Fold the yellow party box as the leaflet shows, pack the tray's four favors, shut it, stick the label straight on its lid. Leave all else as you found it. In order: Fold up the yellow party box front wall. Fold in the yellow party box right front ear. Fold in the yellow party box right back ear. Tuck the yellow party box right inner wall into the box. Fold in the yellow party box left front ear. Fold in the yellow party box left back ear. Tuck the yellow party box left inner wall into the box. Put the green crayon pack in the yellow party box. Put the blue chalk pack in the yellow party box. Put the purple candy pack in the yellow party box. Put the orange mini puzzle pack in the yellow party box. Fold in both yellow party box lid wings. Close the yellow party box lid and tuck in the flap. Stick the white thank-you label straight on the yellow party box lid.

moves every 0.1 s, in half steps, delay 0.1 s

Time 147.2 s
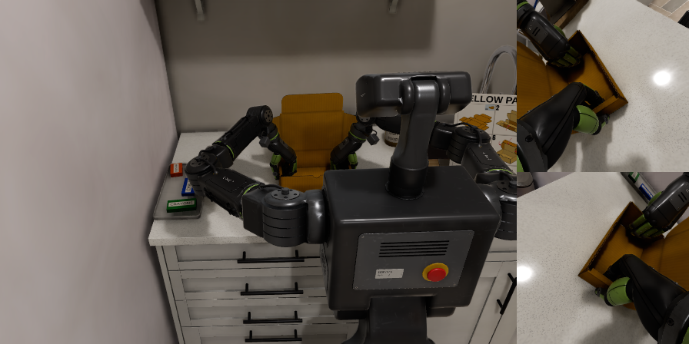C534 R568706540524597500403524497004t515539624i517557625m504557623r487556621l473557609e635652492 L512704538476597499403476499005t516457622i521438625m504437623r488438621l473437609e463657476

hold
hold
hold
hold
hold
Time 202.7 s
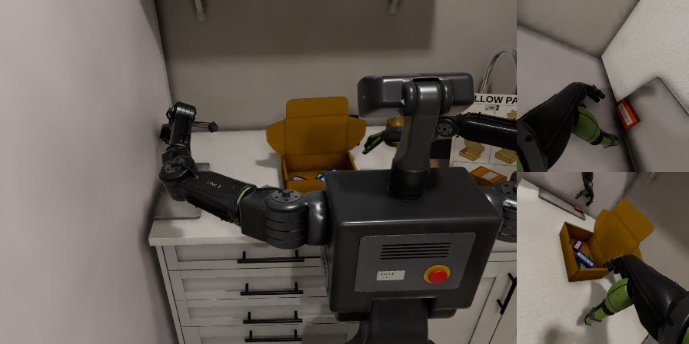C534 R590681525479596515422474557096t515488623i521606624m504606625r487607622l472604602e683642463 L423691561463593494516500401082t515502625i524405626m506405625r490460566l479461560e450651464

L504528462
L504534455
L504532462500498500500
L503528479
L503524495
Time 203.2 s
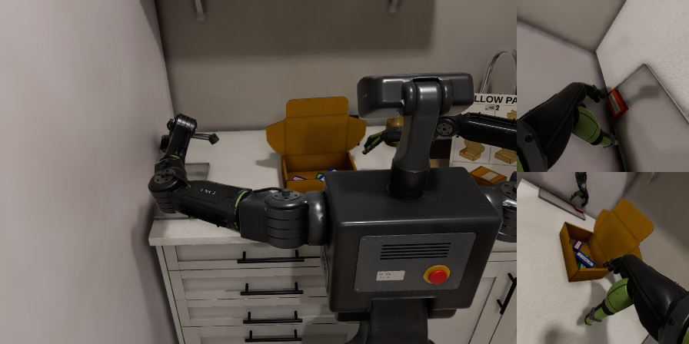C534 R590681525479596515422474557096t515488623i521606624m504606625r487607622l472604602e683642463 L424698553463593494516500401082t515502625i524405626m506405625r490460566l479461560e444654456

L502514499
L503502497
hold
hold
hold
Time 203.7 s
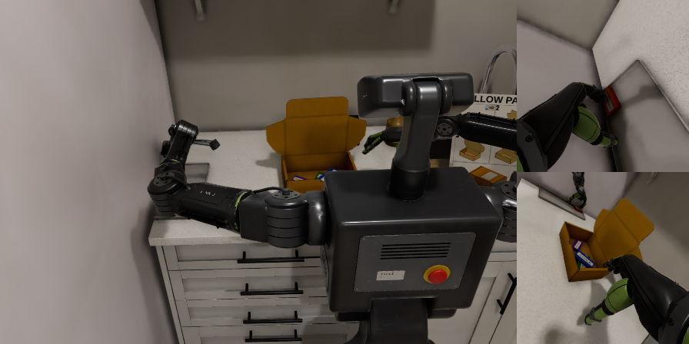C534 R590681525479596515422474557096t515488623i521606624m504606625r487607622l472604602e683642463 L424702553463593493516500401082t515502625i524405626m506405625r490460566l479461560e444655455

hold
L504496499
hold
hold
hold
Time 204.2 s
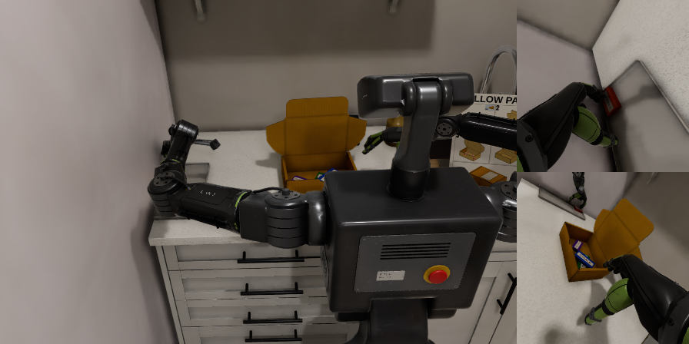C534 R590681525479596515422474557096t515488623i521606624m504606625r487607622l472604602e683642463 L424702553463593493516499401082t515502625i524405626m506405625r490460566l479461560e444655455

hold
L503500497
L503502497
L502502499
L502502499
L502502499
L502496499
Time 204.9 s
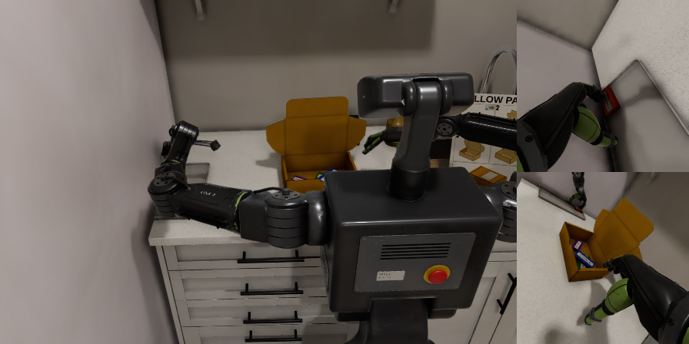C534 R590681525479596515422474557096t515488623i521606624m504606625r487607622l472604602e683642463 L424703553463593493516500401082t515502625i523405626m506405625r490460566l479461560e444656455

L500496497
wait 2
L503496497
hold
L503498497503500500500
L503502495511504501500
L507506489520508499500
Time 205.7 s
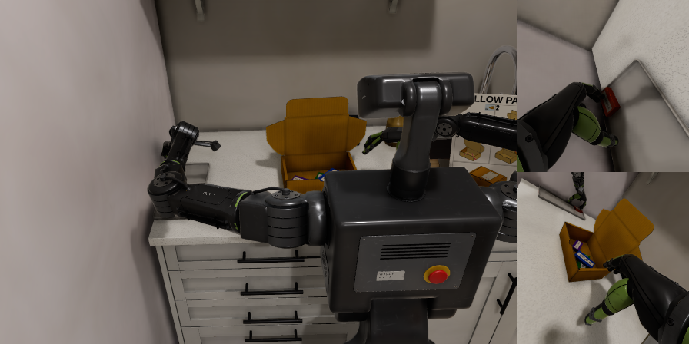C534 R590681525479596515422474557096t515488623i521606624m504606625r487607622l472604602e683642463 L425703553463593495516501401082t515502625i524405626m506405625r490460566l479461560e444656455

L511504485517508496500
L515500484508504493500
L520498486502500493500
L519498489502500493500
L519498489502500493500
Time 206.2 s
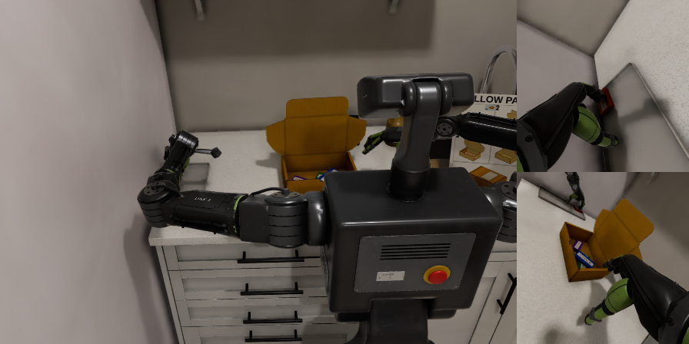C534 R590681525479596515422474557096t515488623i521606624m504606625r487607622l472604602e683642463 L428705550467594506513510401082t515502625i524405625m506405625r490460566l479461560e440656447

L517496486501500492500
L511496488
hold
hold
hold
L490492506501500504500
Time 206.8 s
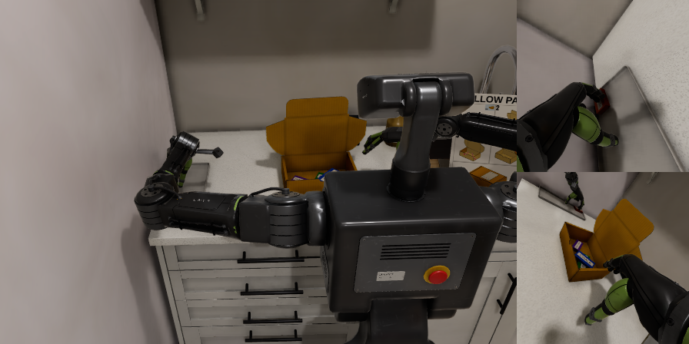C534 R590681525479596515422474557096t515488623i521606624m504606625r487607622l472604602e683642463 L431705548471596506513510401082t515502625i524405625m506405625r490460566l479461560e439656444

L479486513499500508500
L472488516498500510500
L473496515499500508500
L484502509500500506500
L494502502
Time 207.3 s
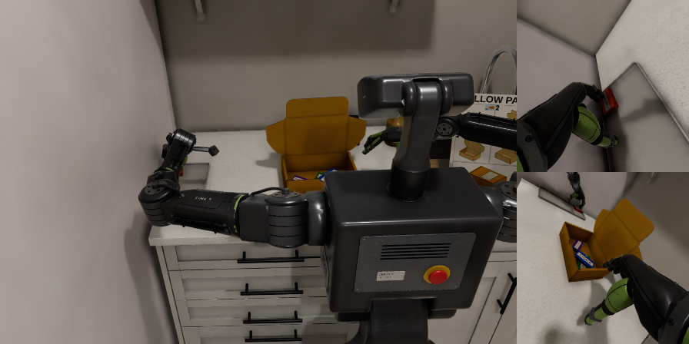C534 R590681525479596515422474557096t515488623i521606624m504606625r487607622l472604602e683642463 L425703551466594505512510401082t515502625i524405625m506405625r490460566l479461560e440656448

L502502499
L503504497
hold
hold
L509500492
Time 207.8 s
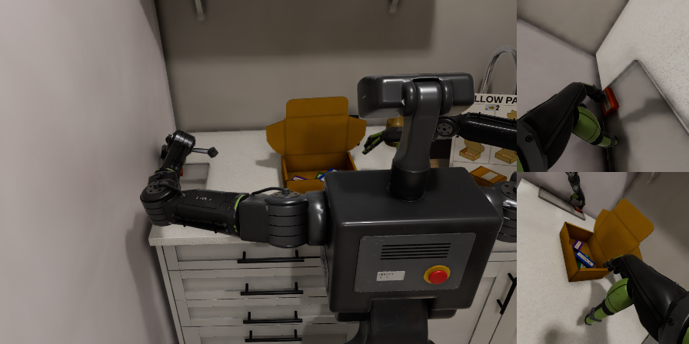C534 R590681525479596515422474557096t515488623i521606624m504606625r487607622l472604602e683642463 L424705552465593505512510401082t515502625i523405625m506405625r490460566l479461560e441657449

L515500487
L517498486
L517498486i501502500
L518498487
L518498487
